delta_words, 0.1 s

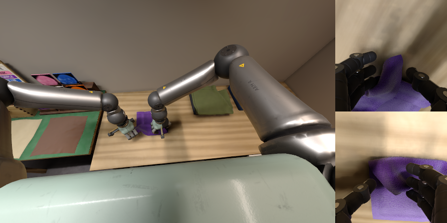R -39 671 291, 0 100 10, -97 2 -23, 46, tips 0 -33 145, 23 31 146, 0 31 146, -23 31 146. L -233 670 271, -2 100 10, -56 -9 82, 46, tips 0 33 145, 23 -31 147, 0 -31 146, -23 -31 146. Base. Head -5 58. Camera 1479, 0 85 53, 100 0 0

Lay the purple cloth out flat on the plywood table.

R up 13 near 3 tipnear 1 ccw 1 tipright 1 close 1t500499500i500501500m500501500r500501500 L left 2 up 12 near 4 tipnear 1 cw 1 open 1t500500500i500500500m500500500r500500500 B500500500
